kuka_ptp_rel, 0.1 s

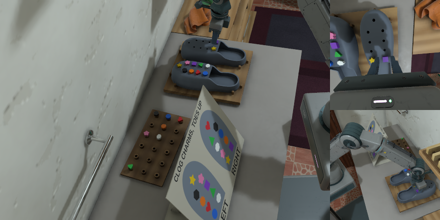R joints 57 45 12 85 -7 46 -28, 462 -456 115, 10 -3 -99, -29 -96 0, 32. Torso joints 592. Base. Camera 564 864 1272, 7 -63 -77, -100 -1 -8

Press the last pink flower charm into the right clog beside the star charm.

PTP_REL {A1 -2.22, A2 -0.54, A3 -0.36, A4 0.64, A5 -0.11, A6 0.19, A7 2.17}
